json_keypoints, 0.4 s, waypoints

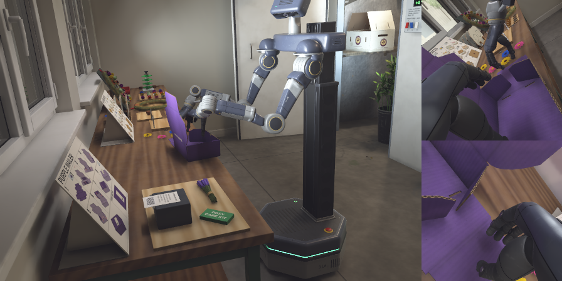R 585 -289 794, 4 2 -100, 89 45 4, 40, tips 15 19 124, 21 74 126, 4 74 126, -13 75 122, -27 76 109. L 560 -9 880, 6 -39 -92, -15 91 -39, 96, tips 15 12 123, 21 -106 124, 4 -106 125, -13 -107 122, -28 -105 102. Base. Camera 932 1650 1346, -24 -92 -30, -96 27 -7
{"right": {"points": [581.1, -291.4, 913.6, 558.4, -302.1, 792.5, 612.1, -275.0, 795.0], "thumb": [14.7, 19.1, 124.4], "index": [20.7, 74.5, 125.5], "middle": [4.0, 74.3, 125.5], "ring": [-12.7, 74.9, 121.7], "little": [-27.2, 76.3, 109.5]}, "left": {"points": [553.2, 37.6, 990.7, 551.7, 43.5, 857.5, 568.6, -61.8, 903.2], "thumb": [15.0, 11.8, 123.0], "index": [20.8, -105.8, 124.2], "middle": [3.6, -105.8, 124.8], "ring": [-12.7, -107.1, 121.8], "little": [-28.1, -104.8, 101.9]}, "base": [0.0, 0.0, 0.000]}

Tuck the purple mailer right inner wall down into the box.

{"right": {"points": [577.2, -289.4, 870.8, 553.8, -301.2, 749.8, 608.8, -275.1, 752.0], "thumb": [14.8, 19.6, 124.4], "middle": [4.0, 74.9, 125.8], "ring": [-12.4, 74.8, 121.5], "little": [-27.1, 76.4, 109.5]}, "left": {"points": [550.8, 25.9, 992.6, 549.6, 30.6, 859.4, 566.8, -74.2, 906.1], "thumb": [15.1, 11.9, 123.0], "index": [20.7, -106.0, 124.2], "middle": [3.7, -106.0, 124.8], "ring": [-12.7, -107.0, 121.9], "little": [-28.1, -104.9, 102.2]}, "base": [0.0, -0.1, 0.000]}
